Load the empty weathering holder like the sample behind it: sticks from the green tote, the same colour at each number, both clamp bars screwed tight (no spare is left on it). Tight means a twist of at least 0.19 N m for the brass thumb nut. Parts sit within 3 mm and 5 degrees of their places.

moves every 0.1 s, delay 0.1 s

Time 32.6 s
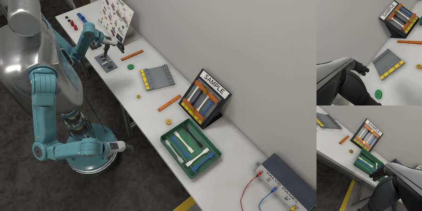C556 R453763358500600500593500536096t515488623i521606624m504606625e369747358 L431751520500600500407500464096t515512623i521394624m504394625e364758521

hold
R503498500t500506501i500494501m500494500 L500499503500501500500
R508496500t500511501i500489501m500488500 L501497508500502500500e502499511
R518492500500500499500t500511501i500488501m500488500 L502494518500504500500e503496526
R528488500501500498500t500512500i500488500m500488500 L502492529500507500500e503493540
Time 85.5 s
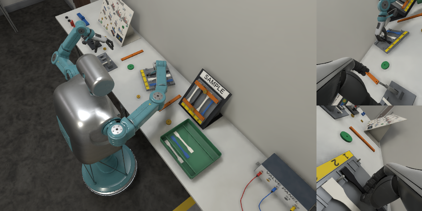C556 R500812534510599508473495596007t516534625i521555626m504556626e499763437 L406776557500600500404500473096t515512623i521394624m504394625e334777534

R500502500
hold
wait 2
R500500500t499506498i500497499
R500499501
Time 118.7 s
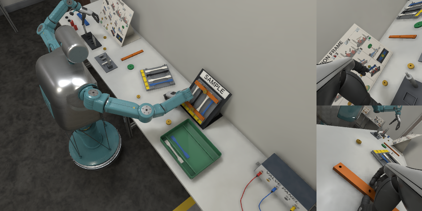C556 R520820471491600497438497578017t517524606i517569608m506543574e483769419 L370776634500600500404500472096t515512623i521394624m504394625e297766593

Ri500495500
Ri500495500
Rt500497500i501495500
Ri501495500
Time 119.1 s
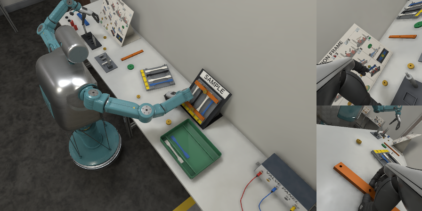C556 R520820471491600497438497578010t517528606i518563608m506543574e483769419 L370776634500600500404500472096t515512623i521394624m504394625e297766593

Rt500499500i500499499
Rt500503499i500498498m500500499
Rt500506499i500496498m500500497
Rt500506499i501495498
Rt500506499i501494498m500500497
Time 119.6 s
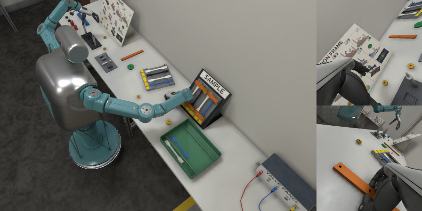C556 R520820471491600497438497578009t517528606i518562607m506543572e483769419 L370776634500600500404500472096t515512623i521394624m504394625e298766593

Ri501493497m500500497
Rm500500497
R500501500m500500497
hold
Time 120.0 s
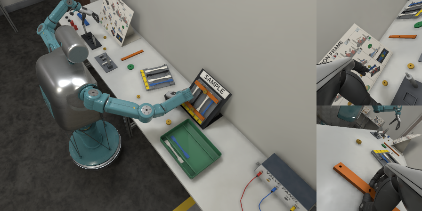C556 R520820471491600497438497578008t517530607i518562608m506543568e483769419 L370776634500600500404500472096t515512623i521394624m504394625e298766593

Rm500500497
R500500500
R500498501500501500500
R500494502500503500500m500501498
R500489505500506500500
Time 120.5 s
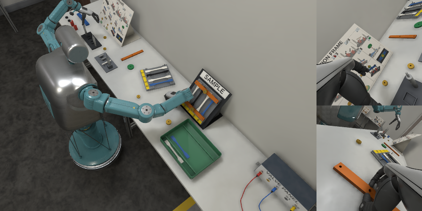C556 R520820471491600497438497578008t517530607i518562608m507543565e483769419 L370776634500600500404500472096t515512623i521394624m504394625e297766593

R500484509500511500500
R500481512500515500500e499491487
R500480514500518500500
R500480516501519500500
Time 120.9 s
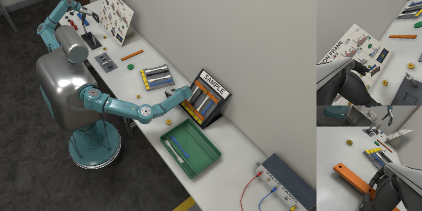C556 R520813475491600498453497588009t517530607i518562608m507544564e483765414 L370777634500600500404500472096t515512623i521394624m504394625e298766594

R500480516501520500500
R500480516500520500500
R500481517500520500500
R500483518501520500500
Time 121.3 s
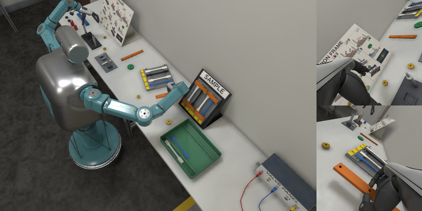C556 R520806481491600501476497597009t517530607i518562608m507544563e482764411 L370776634500600500404500472096t515512623i521394624m504394625e298766594

R500487519501520500500
R499490521500520500500
R499494523500520500500
R500498524501520500500e502495504
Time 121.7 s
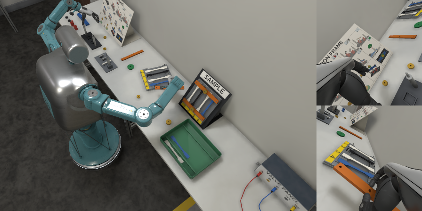C556 R520800491491600504509497600009t517530607i518562608m507544563e482761409 L370776634500600500404500472096t515512623i521394624m504394625e298766594

R500499525501520500500e503494507
R499499526500520500500
R499500526500520500500
R500500525500520500500
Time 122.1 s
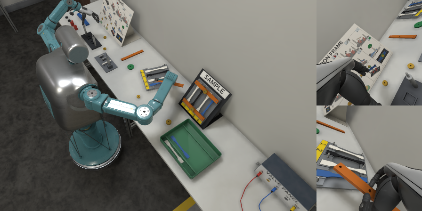C556 R520800501493600506537497593009t517530607i518562608m507544563e483759413 L370776634500600500404500472096t515512623i521394624m504394625e298766594

R500499526501520500500
R499500526501520500500
R499501525500521500500
R500502525500521499500
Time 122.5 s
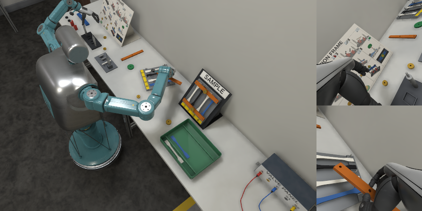C556 R520800512495600508562497578009t517530607i518562608m507544563e485759421 L370776634500600500404500472096t515512623i521394624m504394625e298766594

R500504525500520499500
R500507524500520500500
R500509523500520500500e501500531
R499510523500520500500e500500532
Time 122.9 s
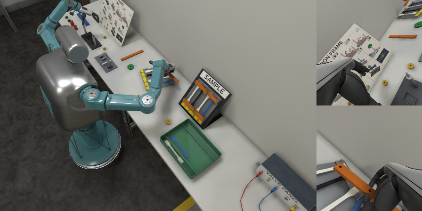C556 R520802521497600509580497560009t517530607i518562608m507544563e486759430 L370776634500600500404500472096t515512623i521394624m504394625e298766594

R499509522500519499500
R499510520500517500500
R500507515500514500500
R500505510500509500500
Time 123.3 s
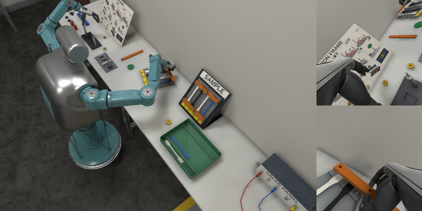C556 R520806531500600510594497534009t517530607i518562608m507544563e485760446 L370776634500600500404500472096t515512623i521394624m504394625e298766594

R499503506500505499500
hold
hold
hold
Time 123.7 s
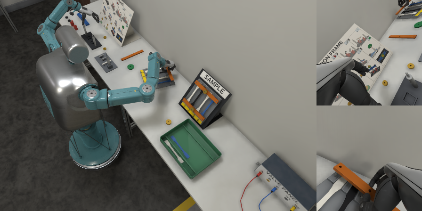C556 R520807533501600509596496527009t517530607i518562608m507544563e484761449 L370776634500600500404500472096t515512623i521394624m504394625e298766594

R500500500
R500502500501499501500
R500504500
R501505499501499501500
R500505500501499500500
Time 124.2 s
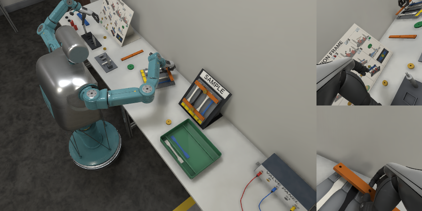C556 R520809533500599510596497528009t517530607i518562608m507544563e485762448 L370776634500600500404500472096t515512623i521394624m504394625e298766594

R500505500
R500506500
R500506500
R500506500
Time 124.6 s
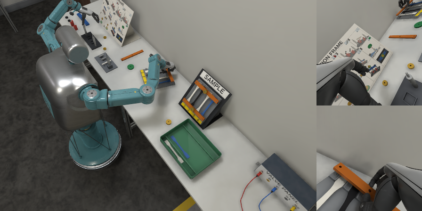C556 R520811533500599511596497529009t517530607i518562608m507544563e484763448 L370776634500600500404500472096t515512623i521394624m504394625e298766594

R500505501t500505496i501493497m500501499
R500505500
R500506500
R500506500
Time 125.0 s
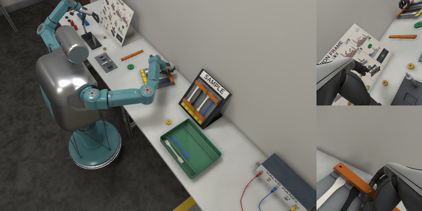C556 R520813533500599511596497529009t517530607i518563608m506545563e484764448 L370776634500600500404500472096t515512623i521394624m504394625e298766594

R500505500
hold
R500500500
hold
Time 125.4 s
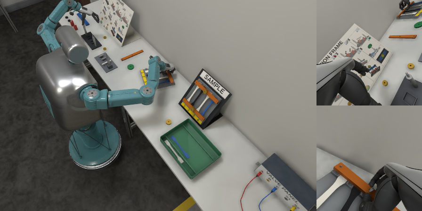C556 R520815534500599511596497529009t517530607i518563608m506545563e484765448 L370776634500600500404500472096t515512623i521394624m504394625e298766594

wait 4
Rt499504498
R501500499t500502499i501497499
Rt500499500i500500501
Ri500501500
Rt500498500i500502500
Rt500497500i500503499
Rt499496500i499504500
Rt499496500i499505500m500499505
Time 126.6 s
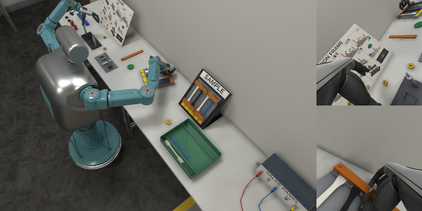C556 R520815533500599511596497529012t518528607i518565608m506545563e484765448 L370776634500600500404500472096t515512623i521394624m504394625e298766594

Rt499498500i499503500m500499506
Ri500502499m500500506
Ri500500499m500500506
Rm500499505
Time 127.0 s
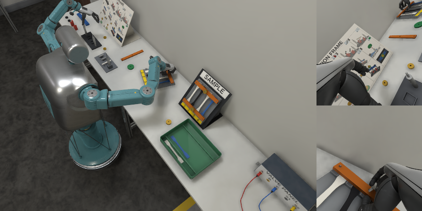C556 R520815533500599511596497529018t517524607i517569608m506544569e484765448 L370776634500600500404500472096t515512623i521394624m504394625e298766594

Rm500499504
hold
Rm500500501
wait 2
R500497500
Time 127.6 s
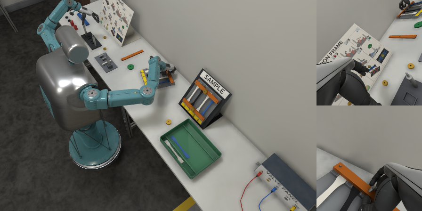C556 R520815533500599511596497529017t516524607i517569608m506543574e484765448 L370776634500600500404500472096t515512623i521394624m504394625e298766594

R500493500
R499487501501499500500
R497482502501498500500i500501500
R494480504500494500500
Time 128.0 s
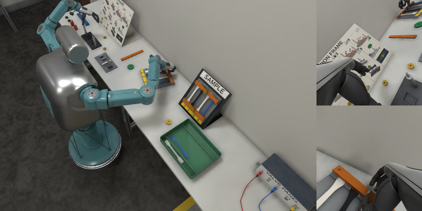C556 R520810534500599512595496530017t516524607i517569608m506543574e485763447 L370776634500600500404500472096t515512623i521394624m504394625e298766594

R490482507499490500500
R485489509500486500500
R481495512500483500500
R480500512500481500500
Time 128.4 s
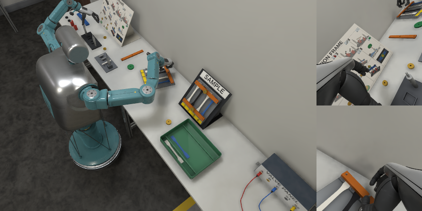C556 R514805537498599511588496547018t516524607i517570608m506543574e485761447 L370776634500600500404500472096t515512623i521394624m504394625e298766594

R479502513500480500500
R480502513500481500500e500499501
R479501514500481500500
R479501514500480500500
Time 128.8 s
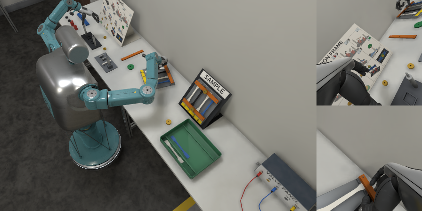C556 R505805543496599510571496570018t516524607i517570608m506543574e485761447 L370776634500600500404500472096t515512623i521394624m504394625e298766594

R479502514500480501500
R480502513500480501500
R480502513500480500500
R479502513500481500500
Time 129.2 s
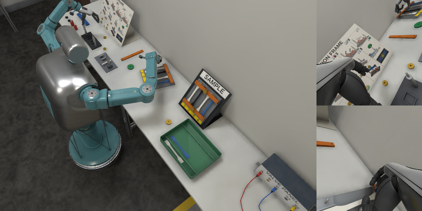C556 R496806548493599508548497588018t516524607i517570608m506543574e484763450 L370776634500600500404500472096t515512623i521394624m504394625e298766594

R479501514501481500500
R479501513500480500500
R479501513500480500500
R479502513500481500500
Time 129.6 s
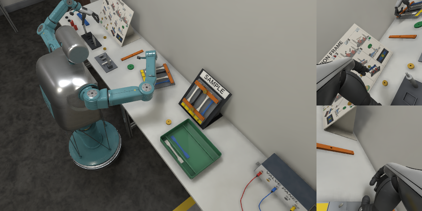C556 R487807554491599506521496598018t516524607i517570608m506543574e483764455 L370776634500600500404500472096t515512623i521394624m504394625e298766594

R479502514500481500500
R479502514500480500500
R479501514500480500500e492500520
R479502513500480500500
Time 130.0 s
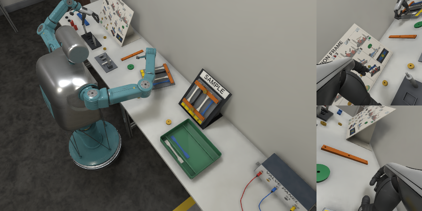C556 R480807559490599503496496600018t516524607i517570608m506543574e480766461 L370776634500600500404500472096t515512623i521394624m504394625e298766594

R479501513500481500500
R479502513500481500500
R479501514500480499500
R480501513500481499500
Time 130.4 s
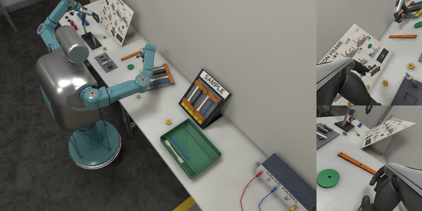C556 R471808564490599500468496595018t516524607i517570608m506543574e476766471 L370776634500600500404500472096t515512623i521394624m504394625e298766594

R482501511500484500500
R487501508500488500500
R491501506500492500500
R495500503500495500500
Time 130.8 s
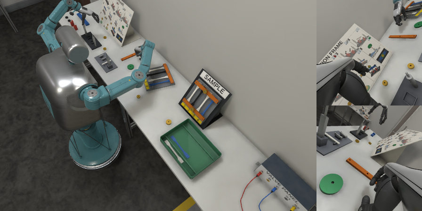C556 R464808569490600498448497585018t516524607i517570608m506543574e468766482 L370776634500600500404500472096t515512623i521394624m504394625e298766594

R498500501
hold
hold
B500502500
B500511500
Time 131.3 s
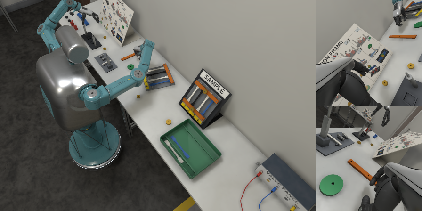C556 R463808569490600498446497584018t516524607i517570608m506543574e468766483 L370776634500600500404500472096t515512623i521394624m504394625e298766594

B500526500
B499540500
B499546500
B499542500
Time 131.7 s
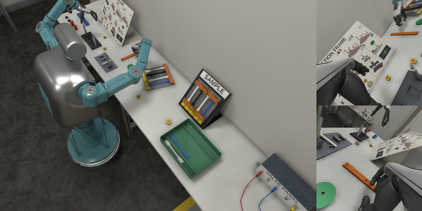C556 R456808579490600498446497584018t516524607i517570608m506543574e459766495 L362776644500600500404500472096t515512623i521394624m504394625e289766606

B499529500
B500512500
hold
hold
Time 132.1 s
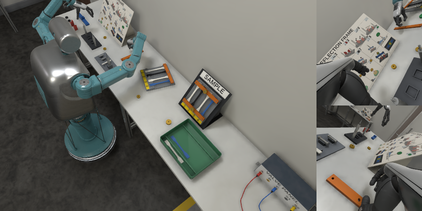C556 R449808588491600498446497584018t516524607i517570608m506543574e454766501 L356777653500600500404500472096t515512623i521394624m504394625e284766612

hold
hold
hold
hold
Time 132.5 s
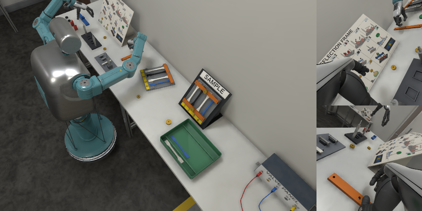C556 R450808587490600498446497584018t516524607i517570608m506543574e454766501 L356776652500600500404500472096t515512623i521394624m504394625e284766612

hold
hold
R500504500
R500508499
